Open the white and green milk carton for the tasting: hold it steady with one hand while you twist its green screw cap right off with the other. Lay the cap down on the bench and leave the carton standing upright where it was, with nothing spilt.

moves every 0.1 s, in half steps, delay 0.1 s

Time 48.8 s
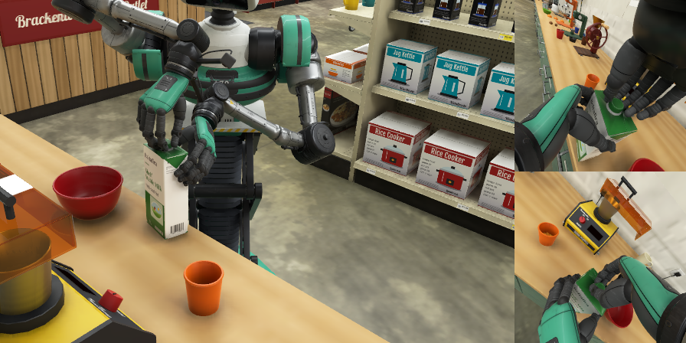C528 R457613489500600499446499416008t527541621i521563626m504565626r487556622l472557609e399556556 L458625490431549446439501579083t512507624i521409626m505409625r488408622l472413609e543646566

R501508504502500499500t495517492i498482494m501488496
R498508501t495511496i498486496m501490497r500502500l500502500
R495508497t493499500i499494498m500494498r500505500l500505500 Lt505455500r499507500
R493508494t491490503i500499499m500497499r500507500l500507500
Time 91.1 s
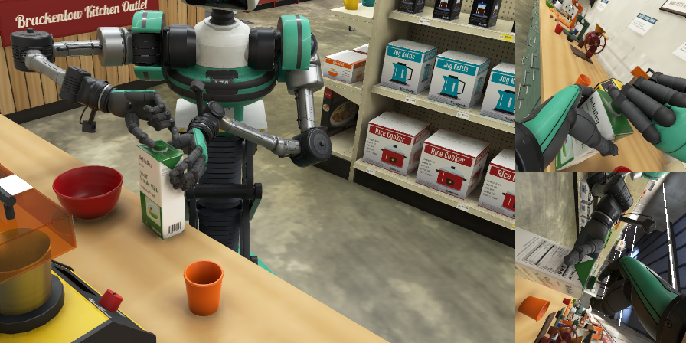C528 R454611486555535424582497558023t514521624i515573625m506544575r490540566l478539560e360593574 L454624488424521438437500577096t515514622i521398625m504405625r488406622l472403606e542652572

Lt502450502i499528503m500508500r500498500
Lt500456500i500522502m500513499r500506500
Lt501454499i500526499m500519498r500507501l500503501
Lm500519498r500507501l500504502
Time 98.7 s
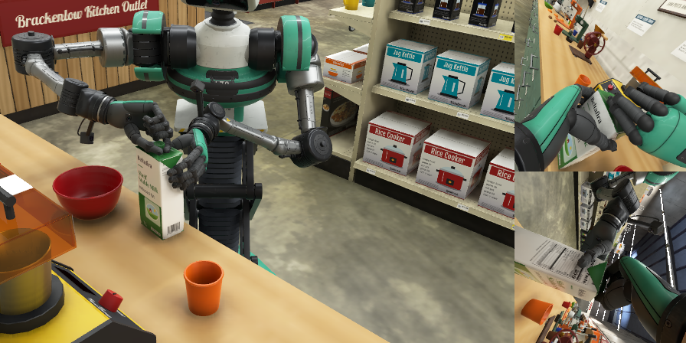C528 R454616484558534426580497561000t514539622i517553623m507544571r490540563l479540558e361595572 L454624489424520438437501578084t515507624i522408626m505407626r488408622l472407608e542653572

Rm500500497r500500497l500500498 L501510494
Rt506533481m500500497r500500497l500500498 Lt498456501i499521500r500505500l500502501
hold
R494506507t506533482i507470482m500500497r500501497l500501498 L504510491
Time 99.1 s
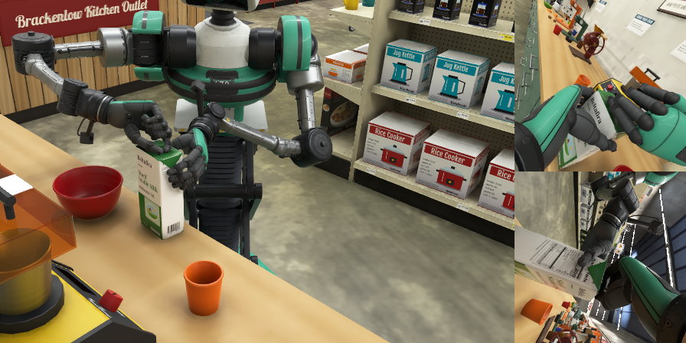C528 R454616484558534426579497561000t514539622i517553622m507544568r490540560l479540554e361595572 L454624489424520438437501578084t514507624i522408626m505408626r488408622l473408608e543653572

R493508511 L508510485502498500500
R491508512m500500497l500501498 L513510482
R490510514 L515510479t500455501i499519500m499513499
Rt506532483m500501498r499501499l500501499 Lt503447500i499521499m499510498r500505500l500502501
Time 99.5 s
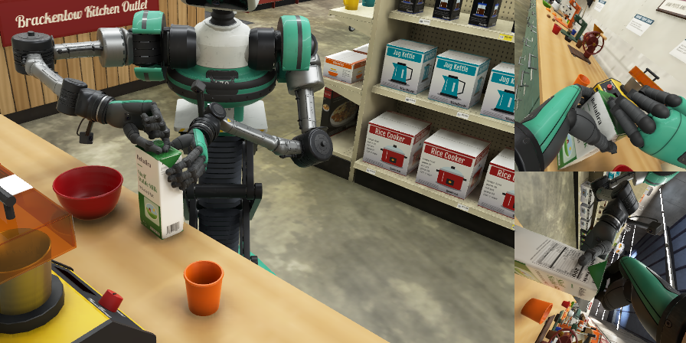C528 R454616485558533425580497560000t514539622i517554623m507544565r491541557l479541553e361595573 L453624489423520439438501578085t514510624i522409626m505409626r488408622l473408608e543653572

hold
Rt505531484i506470483r499502499 Lr500505500
L515510481m500508499l500499500
L515510481
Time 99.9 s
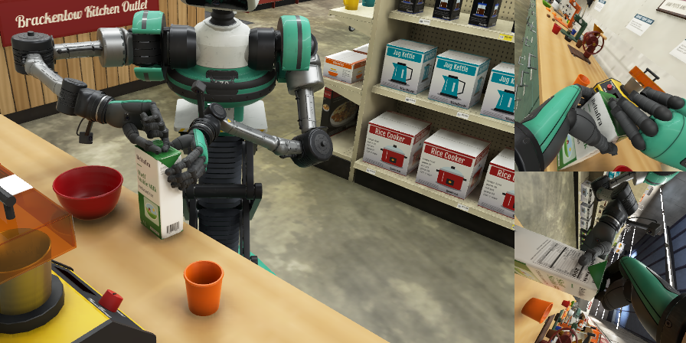C528 R453616485557533425580497560000t514539622i517554623m507545563r490542556l478542551e360595573 L454624489423520439438501578086t514512623i522411627m505411625r488410622l473409609e543653572

R492510515t505530485i506471484 L518510476l500501500
R489510518i506472484 L524510471e514490495
R487512519t505529485 L529510466
R487512519t505529486i506472485 L532510462i498518499r499502499l499498500
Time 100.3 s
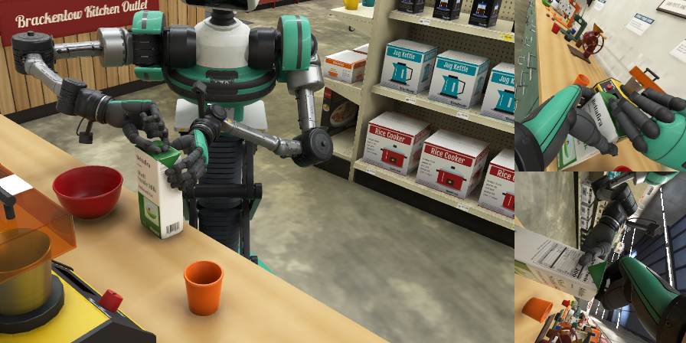C528 R453616485557533425580497560000t514538622i516555623m507545563r490543556l478542551e360595573 L454624488423520440438501579086t514514622i522413627m505412625r488412622l473411609e544653572

R487512519i506472485 L532510462r499497499
Lt502441503
Rt505528486i506472485 Ll500498499
Rt505527487i505473486 L528508468r500500501
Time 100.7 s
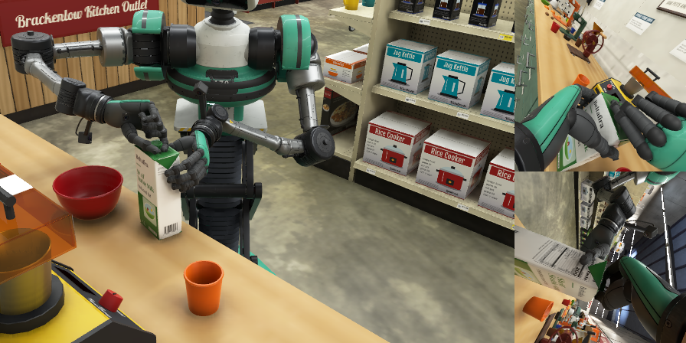C528 R452616485557533424580497559000t514537623i516556624m507545563r490543556l478542551e360595574 L454624487422519440439500579087t515518621i522417627m505416625r487411621l473409609e544652572

R491512520503494503500t506531484i507470483 Lr500502500l500499500
R493512521503484503500t506535481i507466479 L530508468t502439504r500504500
R495510521501472502500t507536480i508465478
R497510520501464502500 L533508467r500497500l500502501
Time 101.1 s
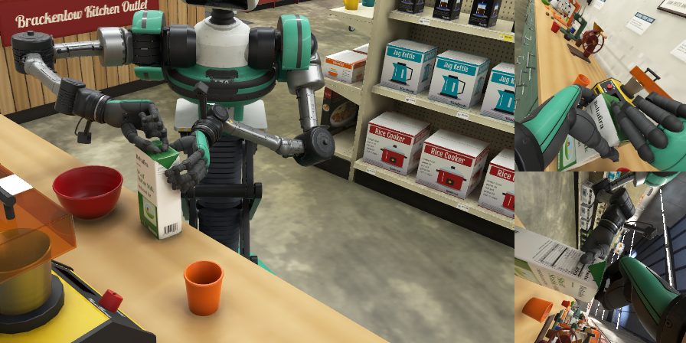C528 R453616485559533426579497562000t514538623i516556624m507545563r490543556l478542551e361595573 L455624487422520440439500579087t514520620i521418627m505416625r487412621l473408608e544652572

R495510521503466503500 L533508467
R493510521504476501500 L531508466r500497500l500502501
R499502496500508500500 L500502498500500500500r500503500l499500500
L499502498r500506500l500499500
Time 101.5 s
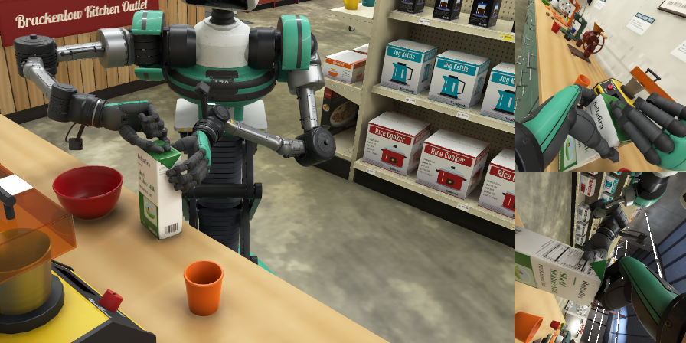C528 R454616486572533438566497575000t514537623i516555624m507545563r490543556l478542551e364596567 L455624487422519440439500579087t514520620i521419627m505417625r487410622l473410609e545652572

Lt502442502r500503500
Ri507470482 Lt501448501i499522498m500511499l500501500
Lr500504500l500499500
L512502486
